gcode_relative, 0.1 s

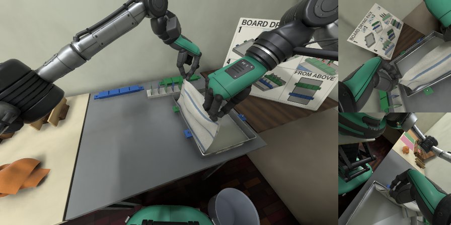R 405 -115 142, 0 1 -100, -32 95 0, 0, tips 18 39 123, 23 55 124, 4 45 125, -10 43 56, -22 42 51. L 594 -53 140, -1 1 -100, -32 95 1, 0, tips 13 -40 122, 25 -48 125, 5 -54 123, -10 -43 56, -22 -42 51. Base. Head 1 32. Camera 215 2 370, 65 2 -76, 2 -100 -1

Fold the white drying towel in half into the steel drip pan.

T1 G91 G1 X3.3 Y-10.2 Z-11.0 A-0.2 B0.0 C0.0 S0.2
T2 G91 G1 X3.3 Y-9.5 Z-10.8
